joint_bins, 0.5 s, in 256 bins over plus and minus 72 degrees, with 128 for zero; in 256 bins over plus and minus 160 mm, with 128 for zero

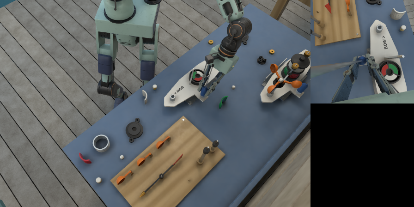R joints -93 46 -41 91 5 53 91, 353 429 106, 34 -23 -91, -54 -84 1, 23. Torso joints 379. Base. Camera 926 316 1004, -46 -8 -88, -17 99 0

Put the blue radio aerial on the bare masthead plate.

142 147 123 93 148 171 176 24 128 128 128 128
